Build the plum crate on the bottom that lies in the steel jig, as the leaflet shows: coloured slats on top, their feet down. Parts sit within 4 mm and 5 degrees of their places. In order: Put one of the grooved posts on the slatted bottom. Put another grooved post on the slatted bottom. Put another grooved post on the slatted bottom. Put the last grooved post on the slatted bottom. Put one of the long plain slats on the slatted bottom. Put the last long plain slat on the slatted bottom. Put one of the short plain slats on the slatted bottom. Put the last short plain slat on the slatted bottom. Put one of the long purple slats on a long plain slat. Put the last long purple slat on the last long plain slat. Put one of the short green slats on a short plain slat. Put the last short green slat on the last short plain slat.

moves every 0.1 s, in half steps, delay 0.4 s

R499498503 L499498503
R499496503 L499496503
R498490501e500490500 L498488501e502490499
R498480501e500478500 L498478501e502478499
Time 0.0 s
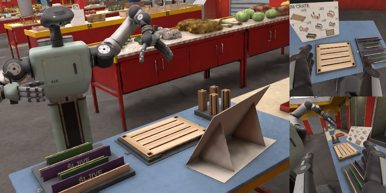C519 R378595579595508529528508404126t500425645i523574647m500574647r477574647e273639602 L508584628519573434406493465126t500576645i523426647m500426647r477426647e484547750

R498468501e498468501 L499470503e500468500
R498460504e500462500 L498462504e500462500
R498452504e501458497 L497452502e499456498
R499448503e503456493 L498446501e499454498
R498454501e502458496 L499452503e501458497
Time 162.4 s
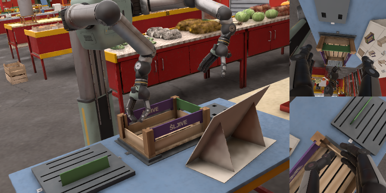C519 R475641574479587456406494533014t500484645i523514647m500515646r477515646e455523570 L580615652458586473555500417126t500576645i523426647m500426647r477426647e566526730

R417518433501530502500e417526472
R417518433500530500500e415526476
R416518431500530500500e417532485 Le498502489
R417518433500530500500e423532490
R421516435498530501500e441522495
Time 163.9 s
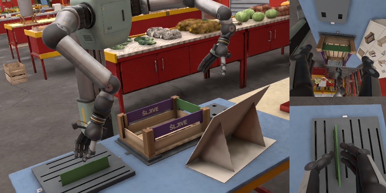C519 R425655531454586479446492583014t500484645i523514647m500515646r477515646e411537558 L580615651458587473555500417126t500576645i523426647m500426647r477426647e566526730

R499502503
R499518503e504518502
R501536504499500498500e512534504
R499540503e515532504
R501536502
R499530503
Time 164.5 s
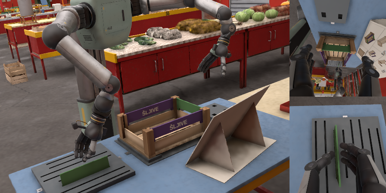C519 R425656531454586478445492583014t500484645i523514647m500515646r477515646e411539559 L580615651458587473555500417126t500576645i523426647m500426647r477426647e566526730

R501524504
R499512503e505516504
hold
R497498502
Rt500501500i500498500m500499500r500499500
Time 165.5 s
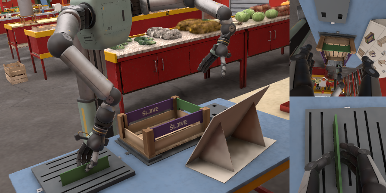C519 R425667531455586478445493583011t500485645i523513647m500514646r477514646e414546560 L580615651458587473555500417126t500576645i523426647m500426647r477426647e566526730

Ri500500499m500495500r500496500
Rm500499500r500495500
Rt500512495i500494498m500496498r500496498
Rt500521490i500489496m500491495r500493496
R498494501t500528485i500485494m500486493r500489494
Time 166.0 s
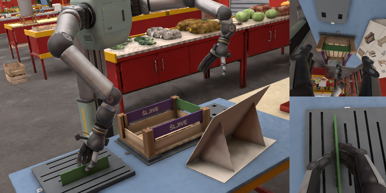C519 R425667531455586478445493583004t500485645i523510646m500507647r477507647e414546560 L580615651458587473555500417126t500576645i523426647m500426647r477426647e566526730

R499472503t500526486r500489494
R501448504500498500500t500525486m500486493
R506434513500492500500i500485493
R515430521501486502500r500488494
R527438535501476502500
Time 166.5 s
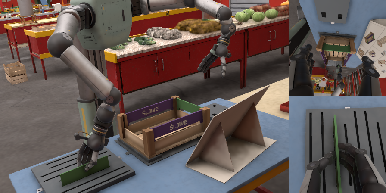C519 R425665531455586478445493583000t500489644i523508646m500507646r477505646e413545559 L580615651458587473555500417126t500576645i523426647m500426647r477426647e566526730

R538450544499466503500
R540458548499462503500
R541460549501462504500
R540458550501462504500e532474497
R540458550499464503500e543466499
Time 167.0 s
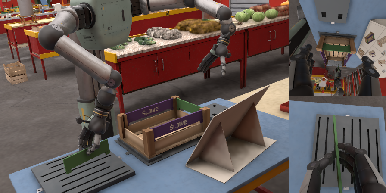C519 R430649537459586470431492572000t500489644i523508646m500507646r477506646e407537558 L579615651458587473555500417126t500576645i523426647m500426647r477426647e566526730

R540458548499464503500e540470499
R540458548501462502500e540468502
R538460549502462503500e547464504
R538462549501464504500e556464508
R540466548499464503500e554468509
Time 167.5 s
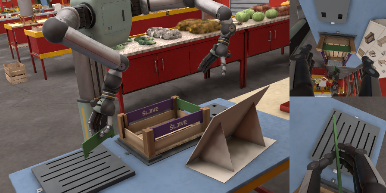C519 R444637551471585457409490540000t500489644i523508646m500507646r477506646e414530558 L580615651458587473555500417126t500576645i523426647m500426647r477426647e566525730

R541472549501462502500e561464514
R538480549501462502500e567456520
R538482549499464503500e576456526
R540488548501464504500e569472526
R540492548502464503500
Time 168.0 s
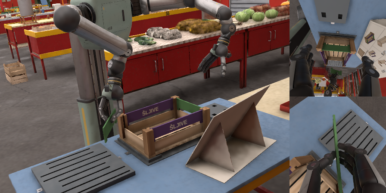C519 R454629563485585450401487509000t500489644i523508646m500507646r477506646e427520560 L580615651458587473555500417126t500576645i523426647m500426647r477426647e566526730

R537496547501462502500
R536498546501462502500
R538500544501464502500
R536500541501466502500
R525504533500474500500t500524487m500485493r500489495
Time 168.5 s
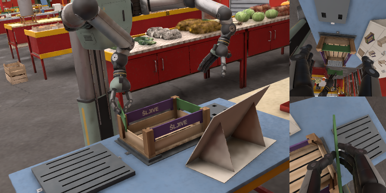C519 R467626577502585448406485471000t500489644i523508646m500507646r477506646e444514566 L580615652458587473555500417126t500576645i523426647m500426647r477426647e566526730

R516508523500484500500
R505506511
R499502503500498500500
hold
hold
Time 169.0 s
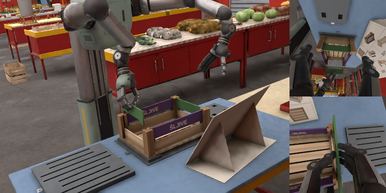C519 R475627585513586450415483449000t500489644i523508646m500507646r477506646e453516570 L580615652458587473555500417126t500576645i523426647m500426647r477426647e566526730

hold
R498498501
hold
hold
R496504501501500497500
R496508501501500494500
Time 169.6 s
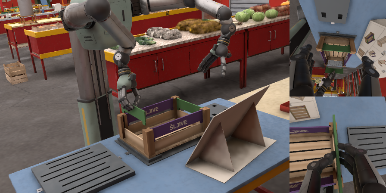C519 R475627585513586450416483449000t500489644i523508646m500507646r477506646e453516570 L580615652458587473555500417126t500576645i523426647m500426647r477426647e566526730

R496512501501500494500
R496514501
R497514502501498497500
R498512501
R498512501e503506501
R498514501
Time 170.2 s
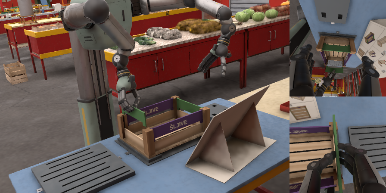C519 R474630585516585450415486449000t500489644i523508646m500507646r477506646e451518569 L580615651458587473555500417126t500576645i523426647m500426647r477426647e566526730

R499516503
R497516502
hold
hold
Rt500523488i500485493m500485492
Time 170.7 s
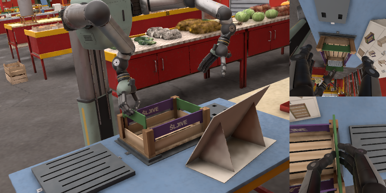C519 R474634585517585451415487448000t500489644i523508646m500507646r477506646e452521569 L580615652458587473555500417126t500576645i523426647m500426647r477426647e566526730

hold
hold
hold
R499500503
hold
hold
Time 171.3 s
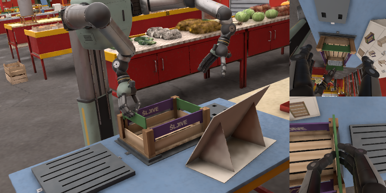C519 R474636585517585451415487448000t500489644i523507646m500506646r477506646e452522569 L580615652458587473555500417126t500576645i523426647m500426647r477426647e566526730

hold
R497518502
R497538502
R497548502
R498548501500502500500e497546495
R498538501e485544493
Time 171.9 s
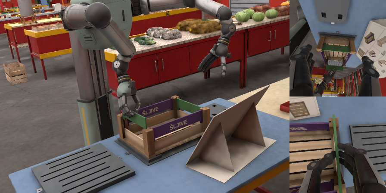C519 R475636585517585451415487448000t500489645i523507646m500506646r477506646e453524569 L580615652458587473555500417126t500576645i523426647m500426647r477426647e566526730

R497522502500500500500e484530491
R497510502e491514497
Re492506496
hold
hold
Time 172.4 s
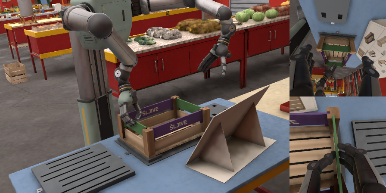C519 R474648585516585451415487449000t500489645i523507646m500506646r477506646e452535568 L580615651458587473555500417126t500576645i523426647m500426647r477426647e566526730

hold
Rt500518491i500488494m500488494r500491496
Rt500506498i500496499m500496499r500497499
Rt500499500i500501500m500501500r500501500
hold
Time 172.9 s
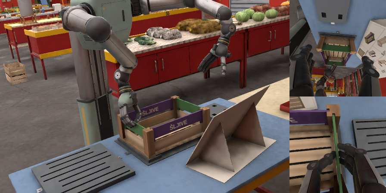C519 R474649585517585451415487449001t500488645i523508646m500507647r477506646e451536568 L580615652458587473555500417126t500576645i523426647m500426647r477426647e566526730

Rr500501500
Rt500499500i500501500m500501500
Rt500497500i500503500m500503500r500503500
Rt500496499i500504499m500504499r500504499
Ri500503500r500503500
Rt500499500i500503500m500504500r500504500
R498494501t500499501i500503501m500504501r500505501
R498474501t500496501i500506501m500507501r500508501
R498450501t500492500i500509500m500509500r500510500
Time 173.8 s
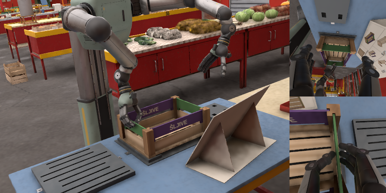C519 R474649585516585451415487449010t500484644i523512646m500511646r477511646e451536568 L580615652458587473555500417126t500576645i523426647m500426647r477426647e566526730

R494424499500504500500t500490500i500511500m500511500r500511500
R487410495500510500500t500499500i500501500m500501500r500500501e492420498
R471418483500520500500t500499500i500501500m500501500r500500501e493414505
R457434473498530501500t500497500i500503500m500503500r500502500e490418507
R450452469498534501500t500493500i500508500m500507500r500508499e476442500
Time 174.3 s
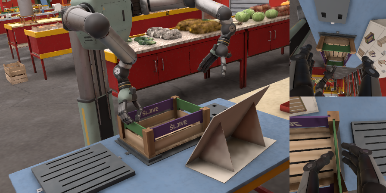C519 R474636585516586451414487450029t500476645i523523647m500523646r477523646e449528567 L580615651458587473555500417126t500576645i523426647m500426647r477426647e566526730

R448464467500536500500t500490500i500510500m500510500r500510499e461464493
R447472466500536500500t500488500i500511500m500511500r500511500
R448472467500536500500t500488500i500511500m500511500r500512500
R450472469498536501500t500488500i500511500m500512500r500512500
R455474473498532501500i500508500m500508500e461472496
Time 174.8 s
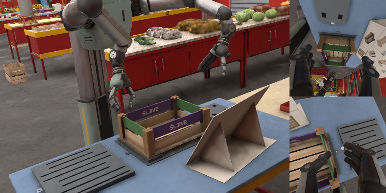C519 R463623578503586448405487473039t500471645i523528647m500528647r477528646e443510567 L580615652458586473555500417126t500576645i523426647m500426647r477426647e566526730

R465480478500526500500e470470502
R477486487500518500500e482478502
R487492495
hold
Rt500499500
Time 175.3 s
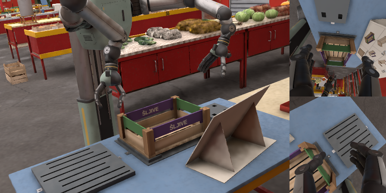C519 R450616569487586450401488505068t500457645i523542647m500542647r477542646e430503565 L580615651458587473555500417126t500576645i523426647m500426647r477426647e566526730

hold
hold
hold
hold
hold
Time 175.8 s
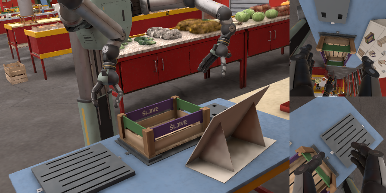C519 R449615569486586450401487507069t500456645i523542647m500542647r477543646e429502565 L580615651458587473555500417126t500576645i523426647m500426647r477426647e566526730

hold
hold
hold
hold
hold
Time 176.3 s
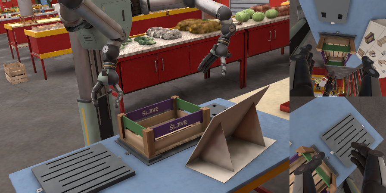C519 R449615569486586450401487507069t500456645i523542647m500542647r477543646e429502565 L580615651458587473555500417126t500576645i523426647m500426647r477426647e566526730

done
